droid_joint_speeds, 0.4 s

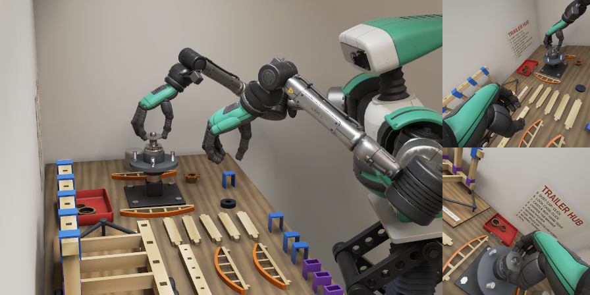R joints 92 27 -53 77 58 -83 20, 665 -105 1040, 3 1 -100, 94 33 3, 39, tips 16 20 124, 21 73 125, 4 74 125, -12 68 122, -28 70 109. L joints 114 79 -70 112 104 -80 27, 469 263 1115, -7 -25 -97, -97 25 0, 22, tips 15 -28 125, 21 -65 126, 4 -65 125, -13 -66 122, -27 -68 109. Torso joints 193. Base. Camera 497 1538 1541, -1 -95 -31, -100 0 2

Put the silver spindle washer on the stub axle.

[-0.01, 0.02, 0.01, 0.02, 0.00, 0.00, 0.00, 0.75, 0.000, 0.000, 0.000, -0.001, -0.003, 0.000, 0.000, 0.000, 0.000, 0.000, 0.000, 0.000, 0.000, 0.000, 0.000, 0.00, 0.00, 0.00, 0.00, 0.00, 0.00, 0.00, 0.77, 0.000, 0.000, 0.000, 0.000, 0.000, 0.000, 0.000, 0.000, 0.000, 0.000, 0.000, 0.000, 0.000, 0.000, 0.000, 0.000, 0.000, 0.000, 0.000]
